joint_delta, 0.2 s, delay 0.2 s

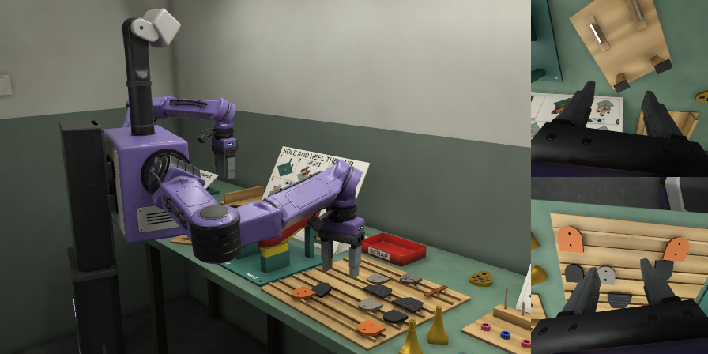R joints 150 99 35 116 -54 -120 33, 397 -440 125, 0 1 -100, -50 87 1, 59. L joints 154 71 41 133 -34 -107 96, 360 260 211, 0 0 -100, -14 99 0, 68. Torso joints 663. Base. Camera -201 -1442 621, 37 90 -23, 92 -39 -3

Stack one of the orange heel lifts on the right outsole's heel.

R491490434328404627426500 B500500500
